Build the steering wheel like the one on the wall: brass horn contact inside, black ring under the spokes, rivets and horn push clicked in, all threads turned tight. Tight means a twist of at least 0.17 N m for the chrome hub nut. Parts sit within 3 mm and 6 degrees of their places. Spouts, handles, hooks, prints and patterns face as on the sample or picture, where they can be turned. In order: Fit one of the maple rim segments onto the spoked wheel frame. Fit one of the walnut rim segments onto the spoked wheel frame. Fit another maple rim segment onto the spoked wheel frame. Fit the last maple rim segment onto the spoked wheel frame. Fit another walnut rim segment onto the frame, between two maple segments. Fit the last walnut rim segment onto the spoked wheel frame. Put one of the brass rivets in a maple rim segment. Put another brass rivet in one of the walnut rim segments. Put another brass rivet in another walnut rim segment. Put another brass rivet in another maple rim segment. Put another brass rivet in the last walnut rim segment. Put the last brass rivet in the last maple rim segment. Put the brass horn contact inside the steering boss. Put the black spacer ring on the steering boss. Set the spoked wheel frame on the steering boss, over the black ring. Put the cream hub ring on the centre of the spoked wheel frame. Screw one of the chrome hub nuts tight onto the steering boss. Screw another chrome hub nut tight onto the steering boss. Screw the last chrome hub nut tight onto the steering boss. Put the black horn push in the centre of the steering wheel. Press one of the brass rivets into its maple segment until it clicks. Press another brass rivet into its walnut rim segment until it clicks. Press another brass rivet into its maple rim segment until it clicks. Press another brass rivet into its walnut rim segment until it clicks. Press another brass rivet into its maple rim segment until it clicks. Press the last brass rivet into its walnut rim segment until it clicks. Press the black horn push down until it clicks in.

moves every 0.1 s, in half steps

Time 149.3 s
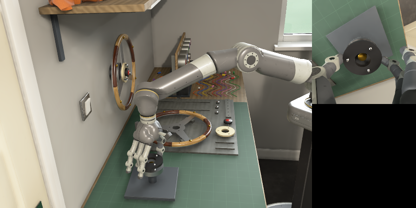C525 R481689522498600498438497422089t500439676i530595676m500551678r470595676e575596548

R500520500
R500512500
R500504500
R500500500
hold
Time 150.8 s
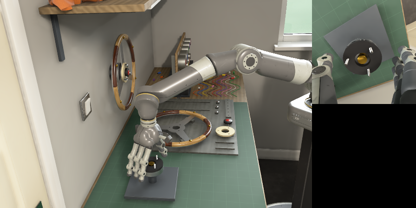C525 R481692522498600498438497422152t500409677i530591678m500587679r470591678e575597548

R500496500t500503499i500494500m500497499r500495500
R500476500t500511499i500488500m500489500r500488500
R503452504500498500500i500489500m500489500r500488500
R507432519500494500500t500510499i500490499m500490499r500489499
R512428541500490500500t500508500i500490500m500490500r500489500
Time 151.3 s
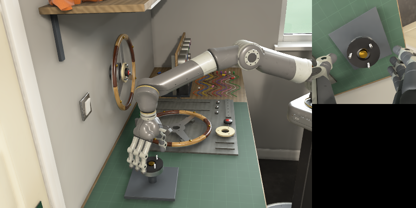C525 R482682524498600498439497421133t500420676i530577679m500576678r470577678e577592549

R522450575500480500500t500507500i500489500m500489500r500489500
R533478604501470498500t500506500i500489500m500488500r500488500e527440568
R537494617501466498500t500507500i500490500m500491500r500495500
R537500619501466498500t500507500i500496500m500496500r500495500
R538504615501468498500t500508500i500497500m500498500r500497500
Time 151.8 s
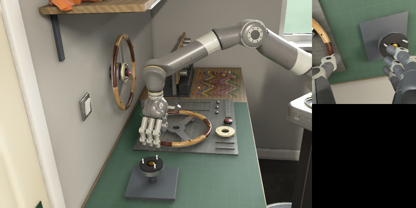C525 R490676551498600498463497407109t500430676i530563678m500562678r470564678e584576566

R537508617501468498500t500501500i500498500m500497500
R536510616501466498500t500515501i500489500m500489500r500490500
R535512618501466498500t500504500i500499500m500499500r500499500
R536514616501468498500t500510500i500496500m500497500r500496500
R536518616500468500500t500498499i500504500m500505500r500504500
